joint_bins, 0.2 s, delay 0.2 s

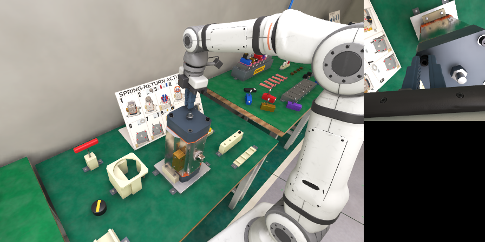R joints -3 8 101 1 71 98, 512 28 1044, 0 1 -100, -100 8 0, 12. Torso joints 393. Base. Camera 59 390 1451, 61 -46 -65, -54 -84 8

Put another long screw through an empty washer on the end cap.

128 128 128 128 128 128 62 128 128 128 128
